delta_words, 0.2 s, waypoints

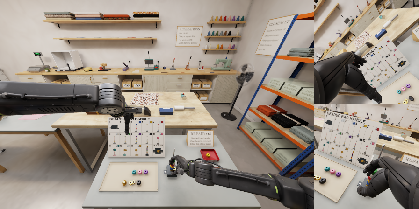R 79 575 308, -50 87 -1, -2 0 100, 37, tips 13 15 104, 20 64 105, 6 64 105, -8 34 53, -18 33 47. L -123 311 356, 0 100 0, 2 0 -100, 81, tips 13 10 103, 18 -89 104, 3 -90 105, -11 -90 102, -24 -88 86. Base. Camera 735, 0 51 86, 100 0 0

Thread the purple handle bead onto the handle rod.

R left 61 down 26 away 10 ccw 2 open 1t500500500i500500500m500500500r500500502l500500500 L left 1 down 1 away 1 tipaway 0 B500500500
